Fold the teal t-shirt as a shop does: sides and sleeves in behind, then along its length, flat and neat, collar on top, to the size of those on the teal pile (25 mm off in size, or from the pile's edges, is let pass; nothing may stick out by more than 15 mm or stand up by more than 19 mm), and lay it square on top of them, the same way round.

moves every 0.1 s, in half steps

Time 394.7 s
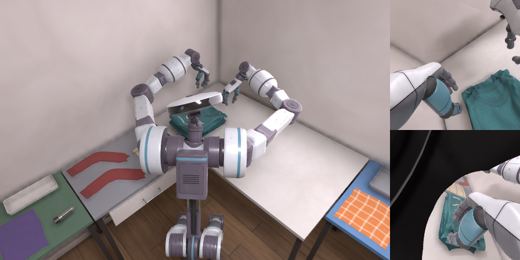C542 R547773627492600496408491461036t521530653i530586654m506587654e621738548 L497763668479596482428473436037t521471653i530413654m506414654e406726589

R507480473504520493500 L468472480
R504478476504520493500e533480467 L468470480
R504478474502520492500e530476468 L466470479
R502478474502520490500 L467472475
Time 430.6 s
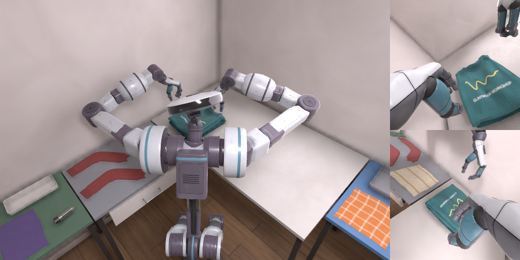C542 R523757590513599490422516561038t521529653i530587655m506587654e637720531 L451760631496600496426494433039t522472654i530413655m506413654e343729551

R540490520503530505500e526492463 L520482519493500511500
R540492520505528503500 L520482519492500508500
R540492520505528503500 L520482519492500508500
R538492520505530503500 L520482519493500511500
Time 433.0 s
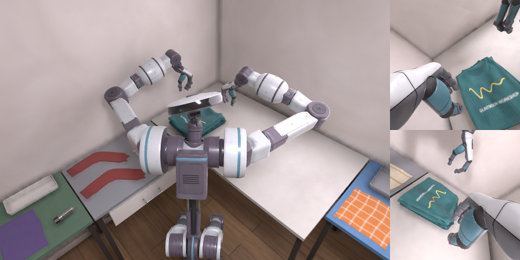C542 R543756605504600495435507576038t521529653i530587655m506587654e644722519 L468754646479596481429472436039t522472654i530413655m506413654e372720575

R499514520500462500500 L532514522497500503500
R497514522502462500500 L530516522
R495516521501464502500 L530516520500500502500
R497516520500464502500e486510523 L528516519500500502500
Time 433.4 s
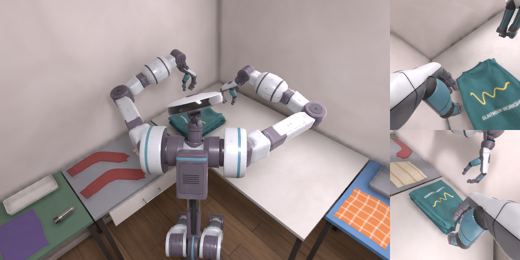C542 R542759610505600497417506556038t521529653i530587655m506587654e642726523 L475757650477595479429469437039t522472654i530413655m506413654e379721579

R497514520500464502500e486508523 L528516519
R495514519500464502500 L528516519500500502500
R495516519500464502500 L528516519500500502500
R495516521500464502500 L529518517500500502500e532498514
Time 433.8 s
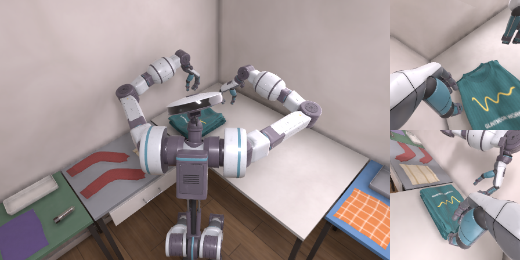C542 R541762614504600498405504532038t521529653i530587655m506587654e638728529 L481760654476595478430467437039t522472654i530413655m506413654e387721582

R495518521500466502500 L527520517500500502500
R493518519500466502500e475512533 L527518517498500501500
R493516519501466502500e476506531 L527518517498500501500
R493518521501466504500 L527520515500500502500
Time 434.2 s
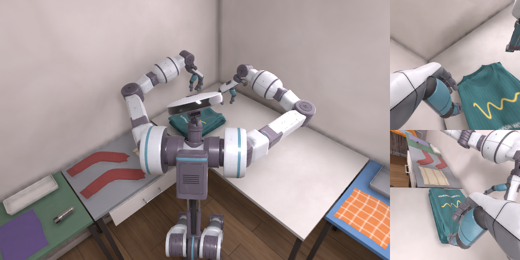C542 R540766618502600500400502507038t521529653i530587655m506587654e633731536 L486764658475594476430465437039t522472654i530413655m506413654e394721585

R493522521499466504500 L525524514499500504500
R494520523499468504500 L525522516
R492520523499468506500 L525524516500500502500
R493520521497468505500 L523526514500500502500
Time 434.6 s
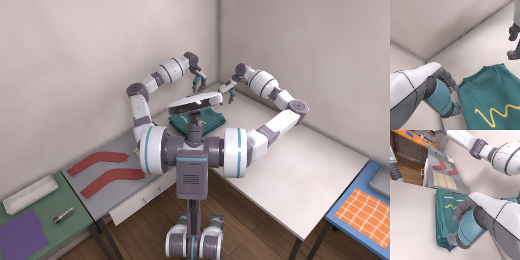C542 R538770623497600500402497482038t521529653i530587655m506587654e627736543 L492769661473593476431463438039t522472654i530413655m506413654e401723588

R491522520497466505500 L524528512500500502500
R490520522497468505500 L524528512498500501500
R490522524497468505500e455508538 L523530514
R490522524496468507500e453506540 L524530512500500502500
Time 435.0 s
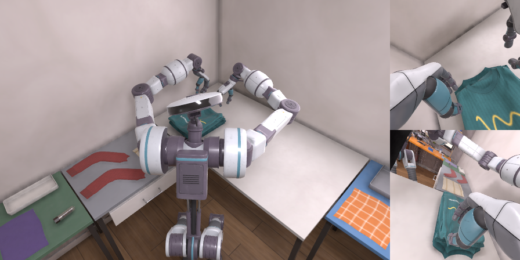C542 R536774627493600496409492459038t521529653i530587655m506587654e618739551 L497775664472592474431461438039t522472654i530413655m506413654e408726589

R490522522496468507500 L522530512500500502500
R491524520495472505500 L520528511500500502500
R491518518495476503500 L518524511500500502500
R492516517497480503500 L515520506
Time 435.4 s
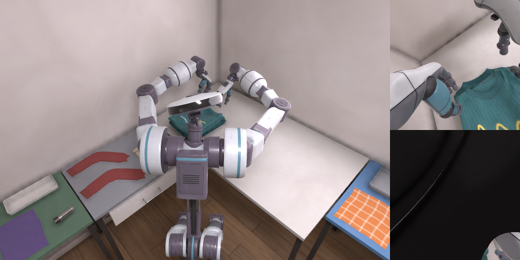C542 R534779632489599491420485442038t521529653i530587655m506587654e608741559 L501781666470592473432460439039t522472654i530413655m506413654e414728591

R493512513497484503500 L512518503
R496510509498488501500 L507512504
R497506505498492500500 L505508503
R499504504500496500500 L504504501e507494504
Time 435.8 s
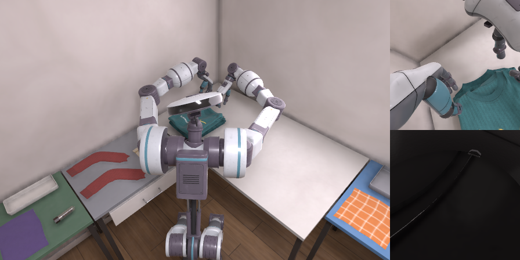C542 R533781634487598488426483435038t521529653i530587655m506587654e602743562 L503784667470592473432460439039t522472654i530413655m506413654e416729591

R498500501500498500500 L502502499500500502500
R500500500
L500500500
hold
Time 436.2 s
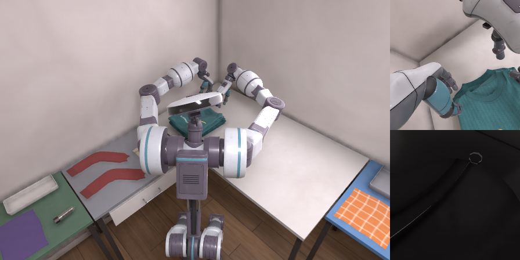C542 R533781634487598488427483434038t521529653i530587655m506587654e602743563 L503784667469591473432459439039t522472654i530413655m506413654e417728591

hold
R499504498500500498500 L498504501503500497500
R497506495503500497500 L494506500506500493500
R494512492505500497500 L489510501508500492500
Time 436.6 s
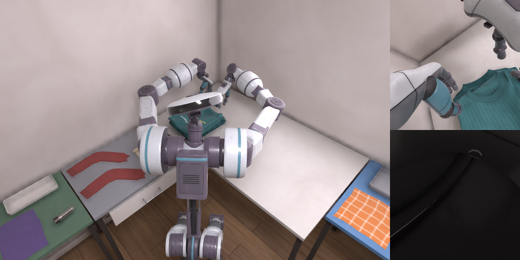C542 R533782633489599489426485434038t521529653i530587655m506587654e602743563 L502785667472593475431463438039t522472654i530413655m506413654e415729591

R492514490505500495500 L487514501509500488500
R493522488506500493500 L485522501512500484500
R493524486506500493500e512500493 L482526500515500483500
R491528485506500493500e512500493 L482530498517500482500
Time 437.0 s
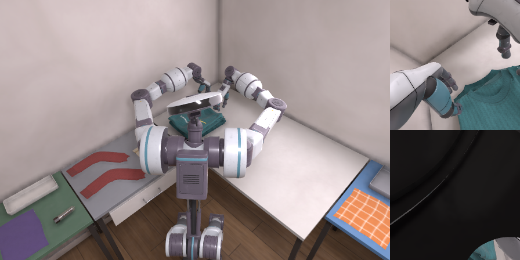C542 R532787631494600493426491434038t521529653i530587655m506587654e604744561 L500789667482597484428476435039t522472654i530413655m506413654e404734588

R491528487508500494500 L482532498517500482500
R493532488506500493500 L485534494515500481500
R494530490506500493500 L487530495515500483500
R496526491 L491528496512500486500
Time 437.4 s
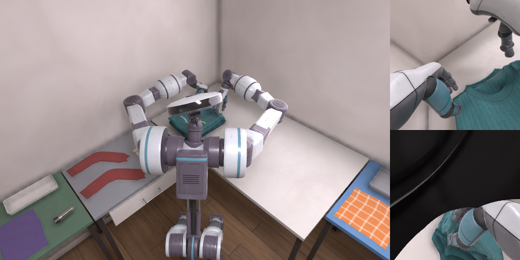C542 R530793629499600498426498433038t521529653i530587655m506587654e606745559 L497796667494600496426493433039t522472654i530413655m506413654e391742584

R496520493505500497500 L491526496509500490500
R499516496 L495520497506502491500
R499512498 L495514497504502493500
R498506500500500498500 L498506500503500497500
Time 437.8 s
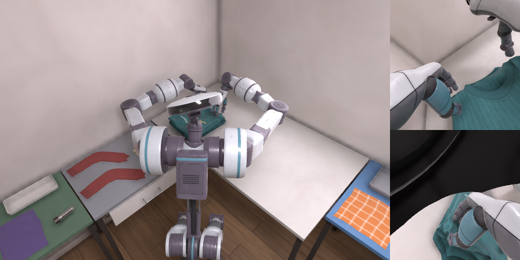C542 R530796628500600500425500433038t521529653i530587655m506587654e607747559 L496800666500600500425500434039t522472654i530413655m506413654e386747581

R500502500 Le496494499
hold
hold
hold
hold
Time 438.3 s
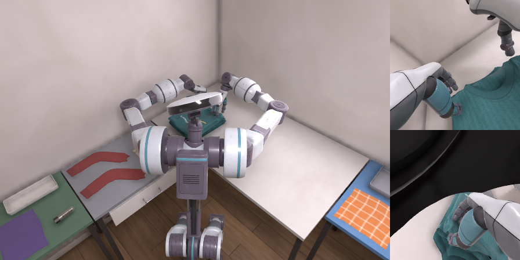C542 R530797628501600500425500433038t521529653i530587655m506587654e607746559 L496800666500600500426500433039t522472654i530413655m506413654e386746581

R498506500 L500504500
R500512500 L500508500
R500518500 L500514500
R500522500 L498518500
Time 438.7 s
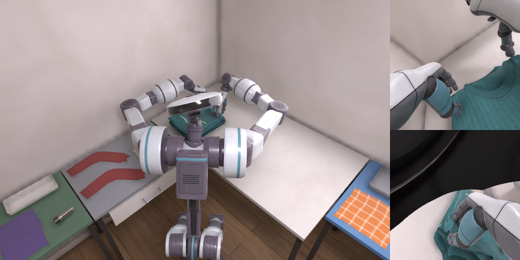C542 R530799628501600500425500433038t521529653i530587655m506587654e607748559 L496801666500600500426500433039t522472654i530413655m506413654e386747580

R498520500e500504498 L498516500
R500516500 L500512500
hold
Lt500499499
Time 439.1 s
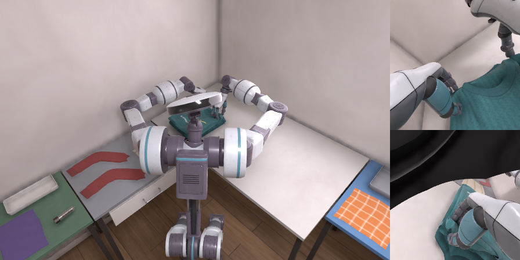C542 R530802628501600500425500433038t521529653i530587655m506587654e607748558 L496804666500600500426500433039t521472654i530413655m506413654e386748580

R500500500
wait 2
Rt500502500i500497500m500497500 Lt500498500i500503500m500503500
Rt500504500i500494500m500495500 Lt500496500i500505500m500505500
Rt500504500 L498500500i500505500m500505500
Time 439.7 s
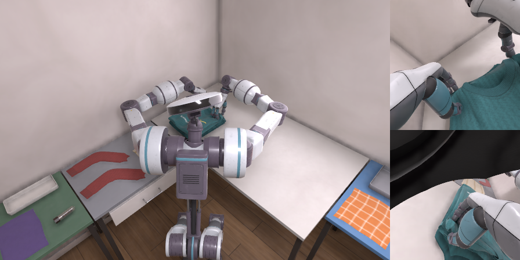C542 R530802628501600500425500433034t521530653i530585655m506584654e607748558 L496804666500600500426500433034t521470653i530416655m506415655e386748580

Rt500504500i500494500m500495500 Lt500496500i500505500m500505500
Rt500504500i500494500m500495500 Lt500497500i500505500m500505500
R498500500t500504500i500494500m500495500 Lt500496500i500505500m500505500
Rt500504500i500494500m500495500 Lt500496500i500505500m500505500
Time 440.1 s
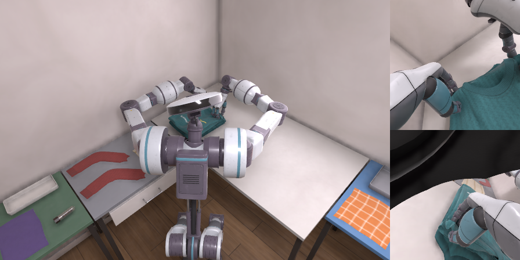C542 R529802628501600500425500433023t521535653i529578655m506578655e607748558 L496804666500600500426500433024t522466653i530422655m506422655e385748580

Rt500504500i500493500m500495500 Lt500496500i500505500m500505500
R500502500t500504500i500493500m500495500 L499502498t500496500i500506500m500505500
Rt500505500i500493499m500494500 Lt500496500i500506500m500505500
R499502498t500505500i500492499m500494500 Lt500495500i500506500m500505500
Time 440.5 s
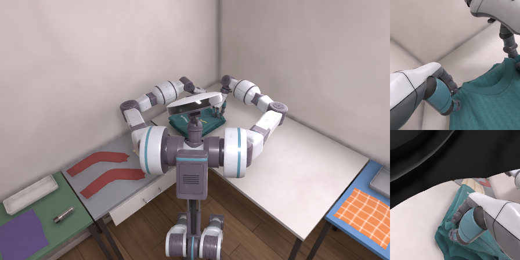C542 R529802627501600500425500433014t522538653i529571655m506574655e607749558 L496804666500600500426500433015t522463653i530427655m506427655e385748580

Rt500505500i500493500m500494500 L500500500t500495500i500507500m500506500
Rt500506500i500494500m500494500 Lt500494500i500507500m500506500
R500500500t499506499i500493498m500493499 L498500500t500493500i500509499m500506500
Rt499507499m500493499 Lt500493499m500506499
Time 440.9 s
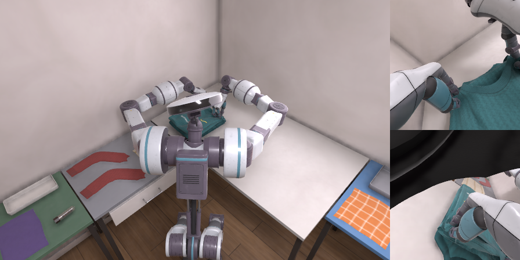C542 R529802627501600500425500433003t522543654i530565655m506567656e607749558 L496804666500600500426500433004t521458654i530435656m506434655e385748580

Rt500504499m500497499 Lt500492499m500505499
Rt501508498i500493498m500498498 Lt501493498i500505498m500502498
Rt501512496i500491497m500496497 Lt501490497i499508497m500503498
Lt501487497i499510497m500504498
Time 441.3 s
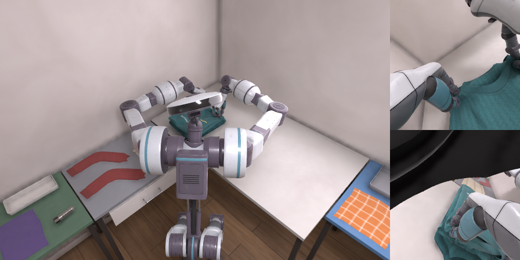C542 R529802627501600500425500433000t521543654i530563655m505565655e607749558 L495804666500600500426500433002t521457654i530436655m506436655e385748580

Lt501487497
Rt502518494i499487495m501495497 Lt502480494i499514495m501507497
Rt503527490i498482492m501492496 Lt503471489i499520492m501510495
R500500500t504528490i498481492m501491496 L500498500t504470488i499520491m501511494
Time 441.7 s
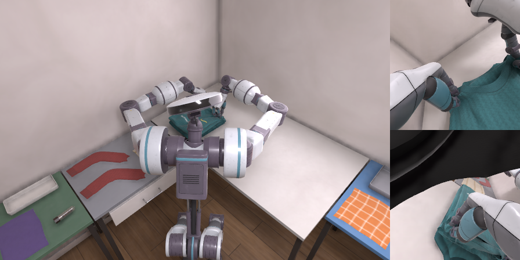C542 R529802627501600500425500433000t521544653i531562655m506564654e607749558 L495804666500600500426500433000t520457654i527437655m506436655e385748580

R500498500
R500496500500500502500 L500496502t505469489m501510495
R501494502497500503500t506528490i502481492 L501494502497500503500
R503492503495500505500 L503490503494500507500
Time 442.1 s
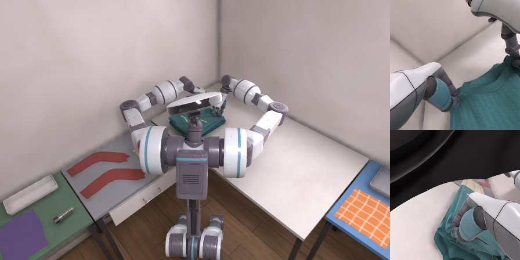C542 R529801627499600499425499433000t518544653i526562654m506563654e607749558 L495803666499600499426499433000t519456654i525436655m506437655e385747580

R503486503492500508500 L505486505492500508500
R505482503489500512500 L505482505491500510500
R505478503488500514500 L505476505489500512500
R505478503488500514500 L504474507488500514500
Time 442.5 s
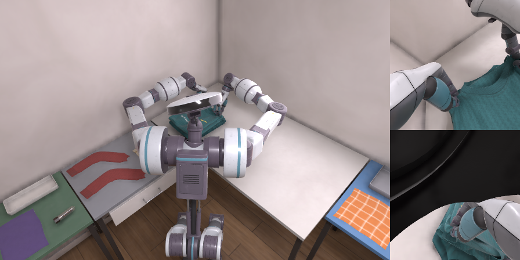C542 R530797627492599492426489434000t519545653i528562655m506563655e606749559 L496799667492599493426489434000t519456654i525436655m507437655e391743583

R505478503488500514500 L504476507486500515500
R505480503489500512500e492500506 L505478505488500514500
R506480501489500510500e495496505 L505478505489500512500
R504484501492500508500e495498505 L503482505491500510500
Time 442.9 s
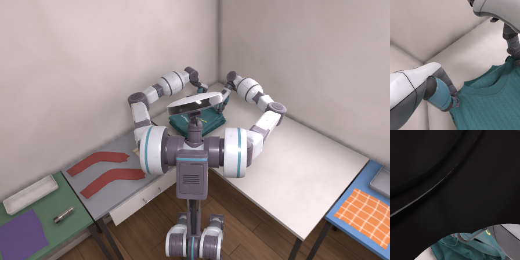C542 R530793628484598485427478435000t519545653i528563655m506563655e604750560 L496795667484598485427478435000t519456654i525436655m507437655e399738587

R502488500494500507500 L503486503494500507500
R502496500495500503500 L502496500497500505500
hold
L500498500
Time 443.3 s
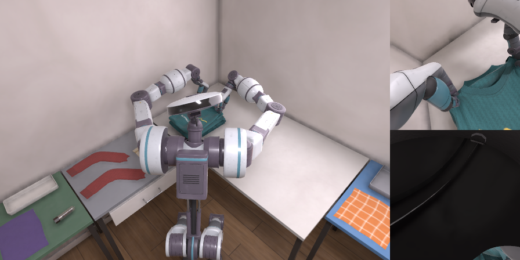C542 R531791628480596481428472436000t519545653i528563655m506563655e604750560 L497793668479596481428472436000t519456654i525436655m507437655e403736588

hold
hold
hold
hold
R502500500 L501500502
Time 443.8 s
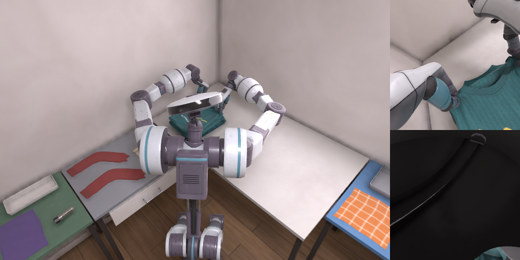C542 R531791628480596481428472436000t519545653i528563655m506563655e604750560 L497793668479596481428472436000t519456654i525436655m507437655e403736588

R503500503500500502500 L503500503500500502500
R505500503497500503500 L505500505497500505500
R507500506495500505500 L507500506494500507500
R509500506494500507500 L508500508492500506500
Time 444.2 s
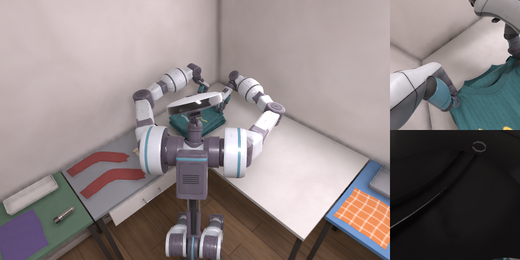C542 R532791629477595479429469437000t519545653i528563655m506563655e603751560 L498793669476595479429468437000t519456654i525436655m507437655e406735589

R508498508494500509500 L510502509492500508500
R508498508492500508500 L510502511491500510500
R508498508492500508500 L512500509491500510500
R510500509492500508500 L512500511491500510500
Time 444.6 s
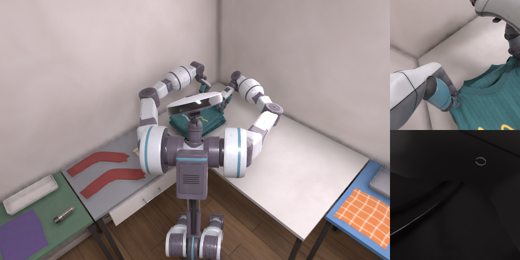C542 R533790630471592474431461439000t519545653i528563655m506563655e601752562 L499793670470591472432459439000t519456654i525436655m507437655e416734591

R512500509492500508500 L512500511491500512500
R510500509492500508500 L512500511493500513500
R509500506492500508500 L512500509493500511500
R507500506494500507500 L510500509494500509500
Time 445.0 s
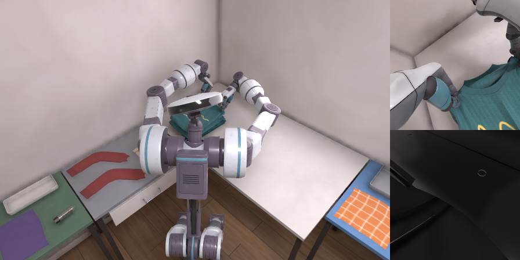C542 R535790631465588468434453441000t519545653i528563655m506563655e597754563 L501793672463587467435450442000t519457654i525436655m507437655e428732592

R507500506495500505500 L507500506494500507500
R505500505 L505500505497500505500
R501500502498500501500 L503500503
L501500502500500502500
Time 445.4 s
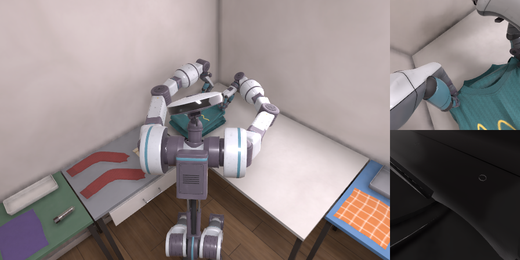C542 R536790632463587467435450442000t519545653i528563655m506563655e596754564 L502793673461585465437447443000t519457654i525436655m507437655e434731592

R500500500
hold
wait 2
R502502500 L501502502
R505506503502500499500 L505506503
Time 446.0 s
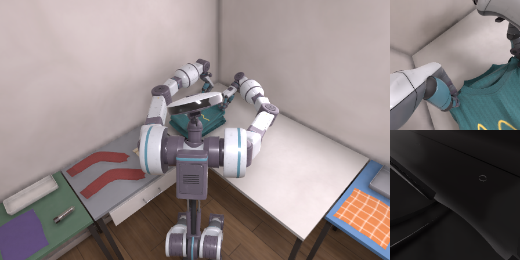C542 R536790632463587467435450442000t519545653i528563655m506563655e595754564 L502793673461585465437447443000t519457654i525436655m507437655e435731592

R509510506503500497500 L509510506
R508514508503500497500 L510514509500500498500
R508518508503500495500 L510518509502500499500e511502499
R507522506506500493500 L507522506503500497500
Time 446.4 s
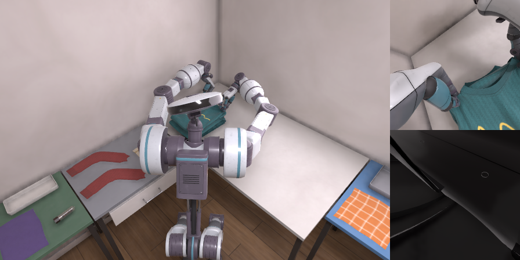C542 R538794634466589469434454441000t519545653i528563655m506563655e595754564 L505796675461585465437448443000t519457654i525436655m507437655e438732592

R505524503506500493500e504494499 L505522503503502497500
R503524503506500493500 L504524501503500497500
R501522502505500495500 L504520501505500495500
R500520500505500495500 L502518500
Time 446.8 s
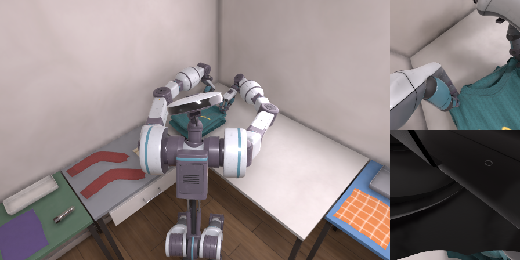C542 R539799635470591472432459439000t519545653i528563655m506563655e595754564 L506801675464587468435451442000t519457654i525436655m507437655e437735592

R500516500 L500514500503500497500
R500510502502500499500 L500510498
L500506500
hold
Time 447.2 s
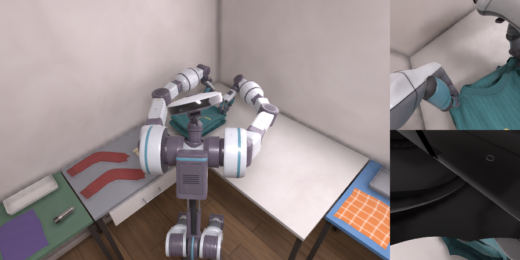C542 R539801635471592474431461439000t519545653i528563655m506563655e595755564 L506803675465588468434453441000t519457654i525436655m507437655e435736592

R500500500
hold
R500500500500500498500 Lt505470489i503520492
R501500502503500497500t505517494i501492497m501499498 L502498500503500497500t504480493i504511496m500502497
R505500503503500495500t503499499i502510500m500512500 L503498503505500495500t502500498i502491501m499489499
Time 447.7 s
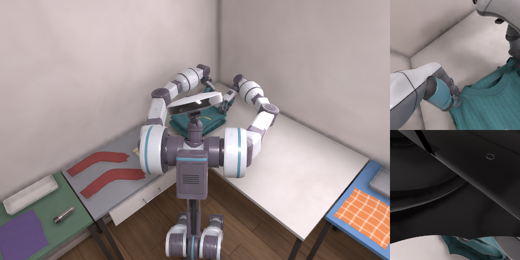C542 R539801635472593475431463438000t519545653i529564655m506565654e596754564 L506803675466589470434454441000t522456654i531436655m506436654e434736592

R507500504503500495500t503485500i501520501m500517500 L503498505505500495500t500514499i499477500m499482500
R507500506505500495500t502482500i501521500m500521500 L505500505503500495500t500518500i499479500m500478500
R507500506505500495500i500516499m500514500 L507500506503500495500i499483499m500486500
R505498505505500495500i500507499m500507500 L505500505505500495500t500505500i500494499
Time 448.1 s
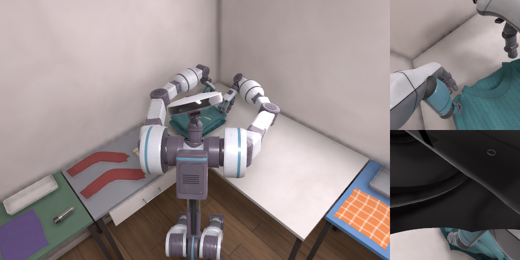C542 R541801636476594478429467437037t521529653i530586655m506587654e596753564 L507803677469591472432459439039t521472653i530413655m506413654e432737592

R505498505505500495500t500499500 L505498505505500495500
R507498506505500495500 L503498505505500495500
R507494506505500495500 L505494505506500493500
R509488506506500493500 L507490506506500493500
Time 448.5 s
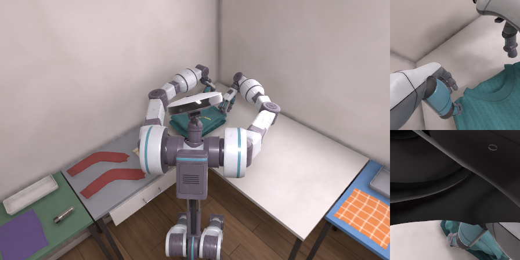C542 R542800638479596481428472436038t521529653i530587654m506588654e597752564 L509802678473593476431464438039t522472653i530412654m506413654e430738592

R509482506506500491500 L507484506506500491500
R509476506509500490500 L509476506509500490500
R507468506511500488500e517468496 L507470506509500490500
R503462503512500486500 L505464503509500490500e475484502
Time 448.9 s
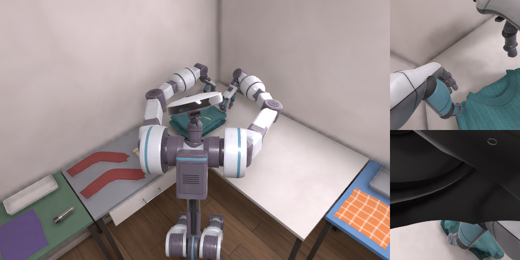C542 R544794639487598488426482435038t521529653i530587654m506588654e600747563 L511797679479596481428472436039t522472653i530412654m506413654e425737591

R494452492512500486500 L497456497506500491500
R485446484511498488500 L488448491506500493500
R477444476511500488500 L480446483506500493500
R470446470511500490500 L474444479
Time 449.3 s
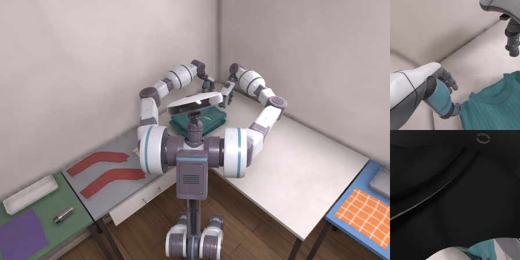C542 R541784636497600496426495433038t521529653i530587654m506588654e604740561 L508786677484598486427479435039t522472653i530412654m506413654e417733591

R467454465509500490500e524470487 L469446476503500497500
R465462465509500490500 L469450474501500496500e449478491
R464468464508500492500 L469454474e453474490
R462472464508500492500 L467456473e461478492
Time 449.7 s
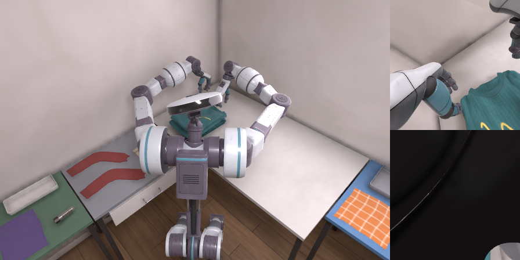C542 R534776629504600503426506433038t521529653i530587654m506588654e609734559 L501775672486598488427481434039t522472653i530412654m506413654e405729589

R459478459506500491500 L467460473e461484490
R455478456506500491500 L466460471498500501500e460482488
R454480454508500494500 L462460470
R452480453508500494500 L461462468498500501500
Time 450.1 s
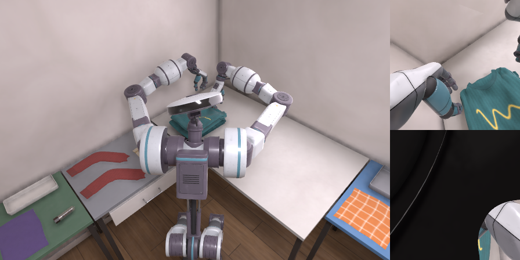C542 R525771620511599510426515434038t521529653i530587654m506588654e610731558 L494767666485598487427480435039t522472653i530412654m506413654e396725586

R452484453506500493500 L461464468498500501500
R451488455506500493500 L459468467497500503500
R453492455506500493500 L457472467495500503500
R453492455506498493500e490484508 L459474467
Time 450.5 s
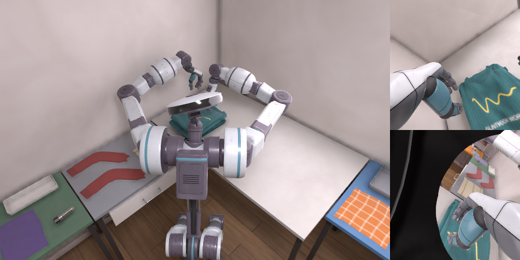C542 R515769610517597514427522435038t521529653i530587654m506588654e609729559 L485760659484598486427478435039t522472653i530412654m506413654e387722583

R453494455506500493500e487482509 L459476467498500501500
R453492455506500493500e485484511 L457478467
R454494454505500495500e485490511 L455478466497500503500
R454494454505500495500e481488512 L455480466e456486477
